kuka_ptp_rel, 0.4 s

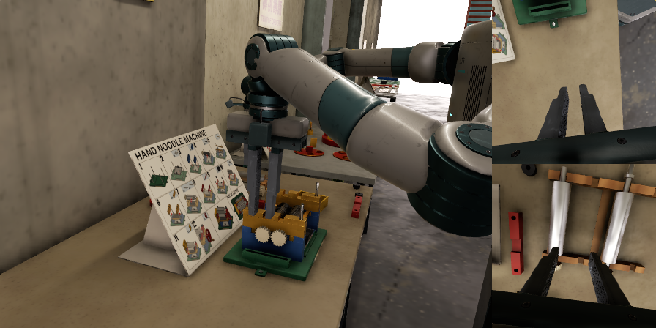R joints 88 49 -104 84 -89 75 -130, 661 -379 115, -1 1 -100, -25 -97 -1, 51. L joints 63 50 -52 109 -102 110 125, 573 328 219, 0 0 -100, -97 26 0, 19. Torso joints 767. Base. Camera 540 984 483, 10 -96 -27, -99 -11 5

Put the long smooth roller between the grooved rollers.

R: PTP_REL {A1 -2.21, A2 1.04, A3 0.19, A4 -10.78, A5 2.20, A6 -1.53, A7 -12.00}
L: PTP_REL {A1 -0.24, A2 0.04, A3 -0.07, A4 -0.01, A5 -0.20, A6 -0.24, A7 -0.09}
SET_torso({t1 2.4})
